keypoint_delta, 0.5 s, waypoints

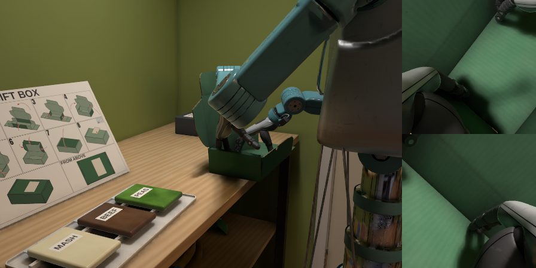R 178 366 1166, -3 100 0, -88 -3 47, 96, tips 16 -13 122, 21 105 124, 6 109 124. L 118 314 1010, 49 79 -36, 61 -61 -51, 96, tips 15 12 123, 21 -104 125, 4 -108 125. Base. Camera 1181, 0 24 97, 100 0 0

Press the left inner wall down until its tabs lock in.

R504515506501497503513503498t490507500i500501500m493488503 L495500496497507508502496492t500500500i500498500m492514501 B500500500
